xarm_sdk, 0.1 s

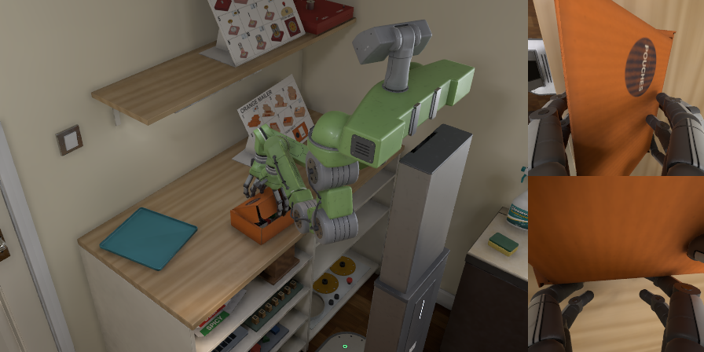R 581 -72 44, 1 14 -99, 5 99 14, 70, tips 19 -43 147, 18 43 146, -18 43 146, -18 -42 146. L 469 -3 106, 14 0 -99, 99 -4 14, 117, tips 18 66 148, 18 -68 148, -18 -69 148, -18 54 147. Base. Camera -556 1209 1357, 53 -61 -58, -76 -65 0
right.set_servo_cartesian([581.4, -72.0, 43.8, 172.1, 0.1, 177.3])
right.set_gripper_position(471)
right.move_thumb(18.8, -42.9, 146.8)
right.move_index(18.4, 43.0, 146.3)
right.move_middle(-18.4, 43.1, 146.2)
right.move_ring(-18.4, -42.4, 146.3)
left.set_servo_cartesian([468.5, -2.9, 106.4, 172.1, -0.2, 87.7])
left.set_gripper_position(791)
left.move_thumb(18.0, 65.7, 148.4)
left.move_index(18.4, -67.6, 148.0)
left.move_middle(-18.4, -68.6, 147.8)
left.move_ring(-18.4, 54.5, 147.3)
base.move(0.0, 0.0, 0.0)

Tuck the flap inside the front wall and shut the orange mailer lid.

right.set_servo_cartesian([580.6, -71.4, 43.6, 172.0, 0.2, 177.5])
right.set_gripper_position(480)
right.move_thumb(18.9, -42.9, 146.8)
right.move_index(18.4, 44.0, 145.8)
right.move_middle(-18.4, 43.4, 146.2)
left.set_servo_cartesian([469.3, -3.1, 107.8, 170.7, -0.1, 87.7])
left.set_gripper_position(300)
left.move_thumb(18.0, 36.6, 150.4)
left.move_index(18.4, -20.6, 149.0)
left.move_middle(-18.4, -21.1, 149.9)
left.move_ring(-18.4, 13.6, 143.3)
